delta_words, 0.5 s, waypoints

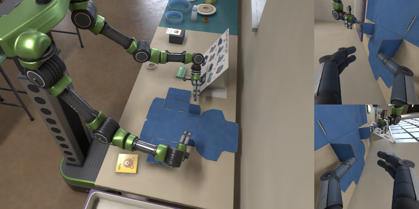R 146 1119 735, 40 26 88, 11 -97 24, 50, tips 0 -34 146, 12 33 146, -12 33 146. L 222 1120 1039, -7 26 -96, 1 97 26, 50, tips 0 34 145, 12 -33 147, -12 -33 147. Base. Camera 1243, -1 75 66, 100 1 0

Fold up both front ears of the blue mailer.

R left 187 down 49 away 7 tipnear 17 cw 3 tipleft 8 open 1t500500500i500500500m500500500 L left 169 down 47 away 80 tipaway 20 ccw 2 tipright 1 open 1t500500500i500500500m500500500 B500500500
